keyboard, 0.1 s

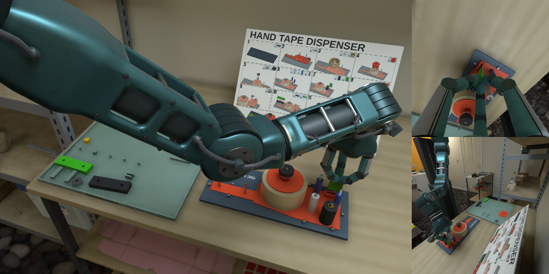R 295 526 503, 0 100 0, -33 0 -94, 1, tips 0 -12 152, 7 4 151, -6 4 152. Base. Camera 614, -1 63 78, 100 1 0

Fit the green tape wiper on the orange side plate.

> x1
